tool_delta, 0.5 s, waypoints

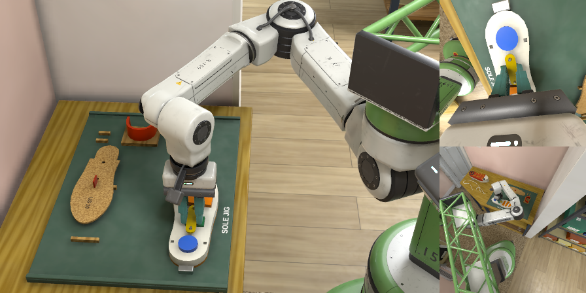R -61 886 851, 0 100 -1, -100 0 7, 19. Base. Camera 939, 0 64 77, 100 1 0

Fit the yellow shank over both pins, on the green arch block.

R500500503500500500515 B500500500
